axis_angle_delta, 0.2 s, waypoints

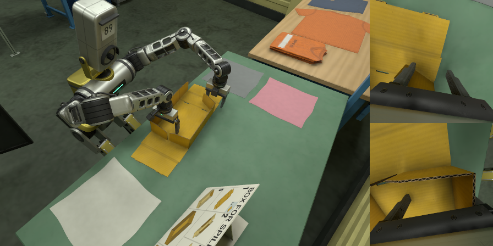R 368 0 833, 2 0 -100, -100 6 -2, 108. L 515 252 853, -5 0 -100, 100 -5 -5, 76. Base. Camera 729 -552 1622, -28 59 -76, 89 45 2

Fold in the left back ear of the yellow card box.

right position: 0.0 0.0 -1.2; rotation: 0.03 1.00 0.00 2.0; gripper: 10.5
left position: -0.1 -0.6 -0.1; rotation: -0.36 -0.93 0.00 0.2
